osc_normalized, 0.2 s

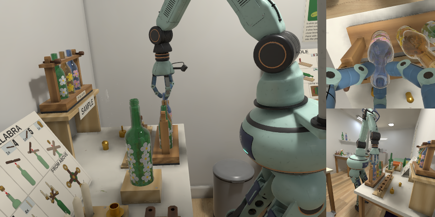R 355 -238 209, 0 0 -100, 64 77 0, 17, tips 0 -17 146, 14 7 145, -15 7 145. Base. Camera 299 873 507, 6 -95 -31, -100 -4 -6

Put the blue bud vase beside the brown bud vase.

[0.000, 0.002, -0.025, 0.000, 0.000, 0.000, 0.97, 0.000, 0.000, 0.000, 0.000, 0.000, 0.000, 0.000, 0.000, 0.000, 0.000, 0.000, 0.000]
